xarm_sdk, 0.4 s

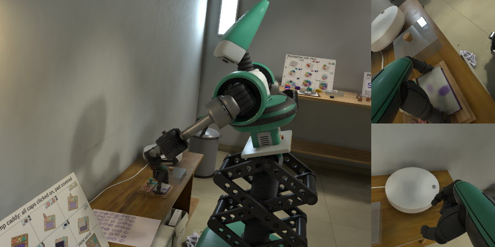R 391 -416 206, 22 37 -90, 85 -53 -1, 28, tips 15 17 124, 15 77 125, 6 43 74, -10 41 66, -22 39 59. L 449 -39 25, -7 5 -100, -2 100 5, 92, tips 15 8 124, 23 -102 126, 7 -96 125, -10 -42 59, -21 -41 54. Base. Camera -69 1556 831, 25 -93 -27, -95 -29 10
right.set_servo_cartesian([390.5, -416.3, 206.1, -179.7, -25.4, 57.6])
right.set_gripper_position(250)
right.move_thumb(15.4, 16.7, 124.4)
right.move_index(15.2, 76.6, 125.5)
right.move_middle(6.3, 43.3, 74.4)
right.move_ring(-9.6, 40.5, 65.8)
right.move_little(-21.5, 39.3, 59.4)
left.set_servo_cartesian([448.8, -39.0, 25.2, 177.3, -4.2, -178.5])
left.set_gripper_position(811)
left.move_thumb(15.0, 7.7, 124.2)
left.move_index(23.3, -101.5, 125.7)
left.move_middle(6.6, -96.2, 124.7)
left.move_ring(-10.1, -41.8, 58.9)
left.move_little(-21.3, -40.9, 53.5)
base.move(0.0, 0.0, 0.0)

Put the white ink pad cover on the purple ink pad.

right.set_servo_cartesian([390.8, -416.4, 206.0, -179.7, -25.4, 57.7])
right.move_thumb(15.4, 16.6, 124.4)
right.move_index(15.6, 76.2, 125.4)
right.move_middle(6.3, 43.5, 74.2)
right.move_ring(-9.6, 40.7, 65.9)
right.move_little(-21.4, 39.2, 59.1)
left.set_servo_cartesian([448.6, -38.1, 24.8, 176.9, -4.2, -178.5])
left.set_gripper_position(837)
left.move_thumb(14.9, 9.9, 123.9)
left.move_index(23.3, -102.5, 125.7)
left.move_middle(6.6, -98.5, 125.1)
left.move_ring(-10.2, -42.1, 58.6)
left.move_little(-20.8, -40.9, 53.5)
